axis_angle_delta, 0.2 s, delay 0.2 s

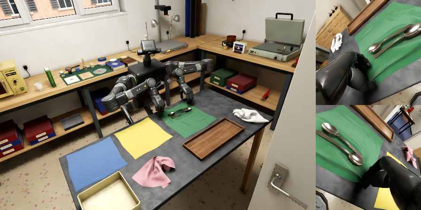R 393 -130 40, -9 0 -100, 100 1 -9, 0, tips 16 42 126, 25 47 125, 7 51 127, -10 43 56, -22 42 51. L 390 110 34, -3 0 -100, -100 -1 3, 44, tips 15 -20 124, 21 -80 126, 4 -78 125, -13 -79 122, -28 -83 109. Base. Camera 1325 -757 823, -71 46 -54, 58 81 -8

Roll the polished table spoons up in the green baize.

right position: 0.0 0.0 0.0; thumb: 0.4 4.0 -2.0; index: -0.7 -1.7 -0.8; middle: -0.3 -1.9 -1.2; ring: 0.0 0.0 0.0; little: 0.0 0.0 0.0
left position: 0.1 -0.3 -0.3; rotation: -0.02 -1.00 0.01 1.6; gripper: 3.2; thumb: 0.0 -0.6 -0.1; index: 0.0 0.9 -0.1; middle: 0.0 0.7 -0.1; ring: 0.0 0.6 0.0; little: 0.0 0.9 0.0
base: 0.0 0.0 0.0
